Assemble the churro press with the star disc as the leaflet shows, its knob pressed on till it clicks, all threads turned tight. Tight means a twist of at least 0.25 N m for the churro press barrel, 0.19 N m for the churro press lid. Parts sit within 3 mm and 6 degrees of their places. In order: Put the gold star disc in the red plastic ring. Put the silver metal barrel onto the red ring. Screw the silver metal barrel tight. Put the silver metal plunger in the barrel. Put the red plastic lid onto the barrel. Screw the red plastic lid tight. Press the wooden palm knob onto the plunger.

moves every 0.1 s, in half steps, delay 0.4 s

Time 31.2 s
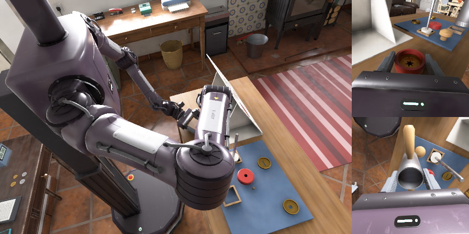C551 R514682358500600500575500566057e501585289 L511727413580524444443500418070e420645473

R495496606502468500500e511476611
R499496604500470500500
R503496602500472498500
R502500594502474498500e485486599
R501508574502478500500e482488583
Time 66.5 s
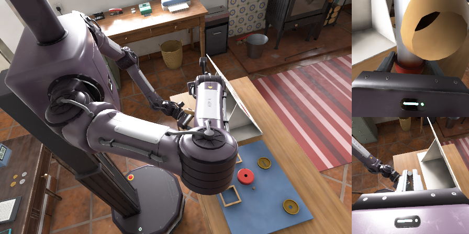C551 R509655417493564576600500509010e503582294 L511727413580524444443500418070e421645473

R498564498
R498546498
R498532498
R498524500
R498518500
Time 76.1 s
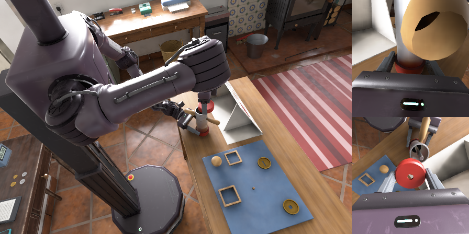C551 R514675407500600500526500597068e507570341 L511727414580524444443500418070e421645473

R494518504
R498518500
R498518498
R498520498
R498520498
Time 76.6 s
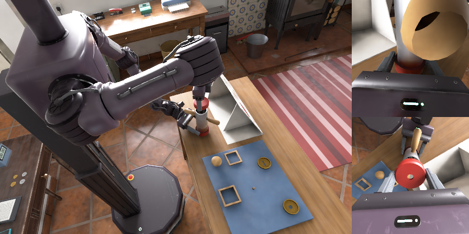C551 R510679415500600500526500597068e505573349 L511727414580524444443500418070e421645473

R500518498
R498518498
R496518496
R498516496
R500514498
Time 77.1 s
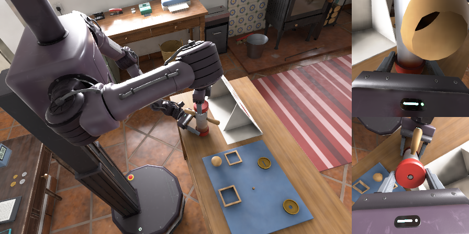C551 R510684415500600500526500597068e505577350 L511727414580524444443500418070e421645473

R498512498
R498510498
hold
hold
R500502496
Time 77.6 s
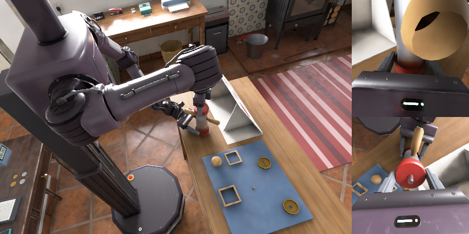C551 R510689415500600500526500597068e505580352 L511727414580524444443500418070e421645473

hold
R498502496500506500500
R498502496500544500500
R498502496500584500500
R498502496500602500500
R498502496500606498500
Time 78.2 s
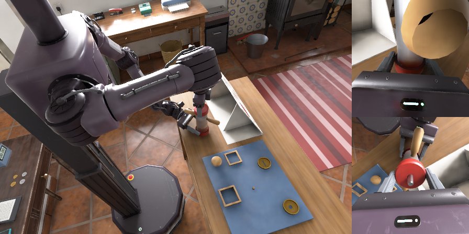C551 R509690415500600500527500596068e505580352 L511727414580523444443500418070e421645473

R498502496500606498500
R498502496500608500500
R498502496500608500500
R496502496500606498500
R496502496500606498500
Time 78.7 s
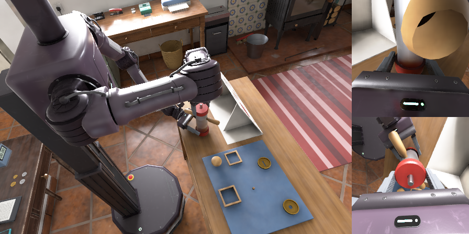C551 R509690415500600500589500547068e506587349 L511727414580523444443500418070e421645473

R496502496500606500500e498516500
R498502496500606500500e498510502
R496502496500606500500e500500506
R496502498500606500500e500498506
R496502498498606500500e498500508
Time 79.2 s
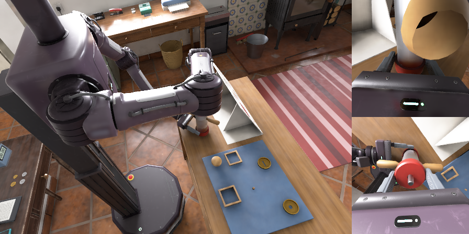C551 R509690415500600500586500450068e506596346 L511727414580523444443500418070e421645473

R496502498498606500500e498498510
R496502498500608500500
R496502498500606500500e498506506
R498500498500606500500e498502508
R498500498498606500500e498496510
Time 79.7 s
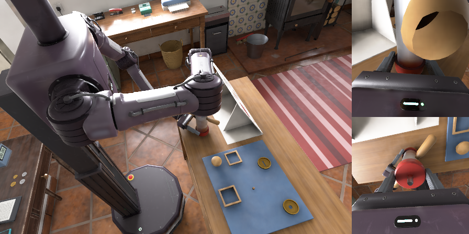C551 R509690415500600500504500400068e506596346 L511727414580523444443500418070e421645473

R498500498500606500500e500498508
R498500498500606500500e498502506
R498500498500604500500e498506506
R498500498500604500500e498504506
R498500498500606500500e500496506
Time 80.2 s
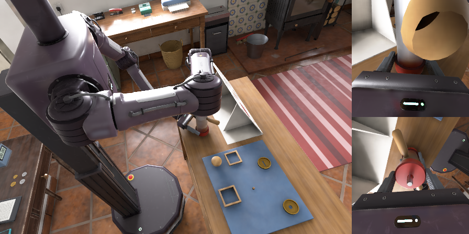C551 R509690415501600500417501444068e506596346 L511727414580523444443500418070e421645473

R500500498500606500500e498502504
R500500498500604500500e498506502
R500500498500606500500e498506502
R500500498500600500518
R500500498500574500500
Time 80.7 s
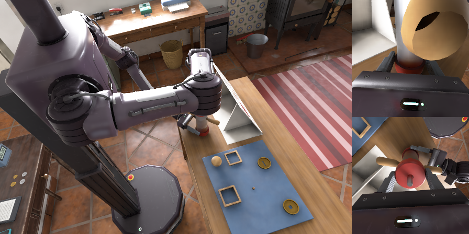C551 R509691415501600500408501540068e506596346 L511727414580524444443500418070e421645473

R500500498500544500500
R500500496500520500500
hold
hold
hold
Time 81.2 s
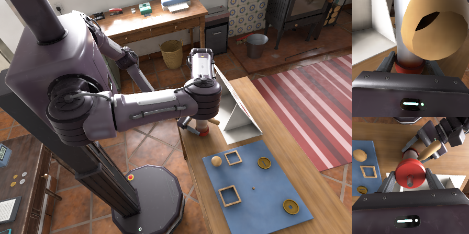C551 R509691415500600500469500595068e505599346 L511727414580524444443500418070e421645473

hold
R498498498
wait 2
R498498498502454500500e504480506
R498498498502406500500
R498498498500390500500
R498500498500390500500
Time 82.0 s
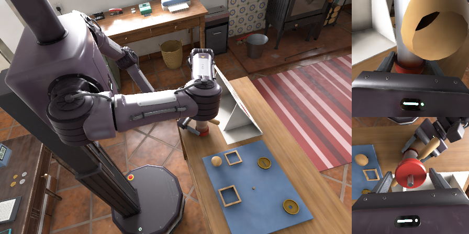C551 R510691415500600499474501596086e505600345 L511727414580524444443500418070e421645473

R498500498500390500500e499470514
R498498498500390500500
R498498498500390500500
R498500496500390500500e497466518
R500498498500388500500
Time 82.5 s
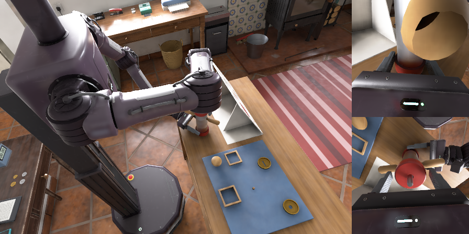C551 R510691415500600500414500550086e506594347 L511727414580524444443500418070e421645473

R500498498500388500500
R498498496500390500500
R498498498500390500500e489462522
R500498498500390500500
R498498498500390500500e493484512
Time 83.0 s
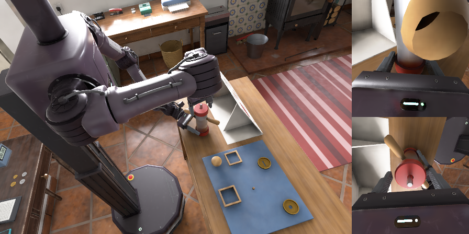C551 R509691415500600500414500449086e505584351 L511727414580524444443500418070e421645473

R498498496500390500500e500504502
R498500496500390502500e500504502
R500500498500390502500e500504502
R500498500502390500500e498498504
R498498498502390500500e498498504
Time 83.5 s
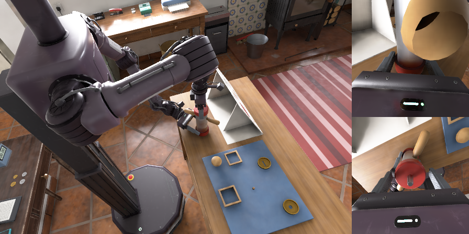C551 R509691415501600500503500400086e503576355 L511727414580524444443500418070e421645473

R498498498500388500500e500506502
R498500496500388500500e502508498
R498500496500398500460
R498498498500438500460e496494508
R498498498500478500460
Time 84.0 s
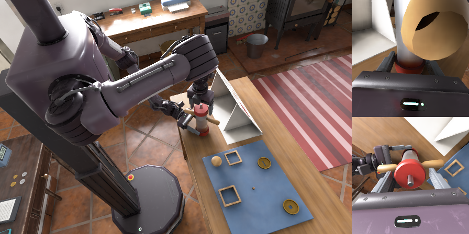C551 R509691415500600500589500453086e503575356 L511727414580524444443500418070e421645473

hold
R500498496500500500460
R498498498500500500460
R498498498500508500490
R498498498500546500490
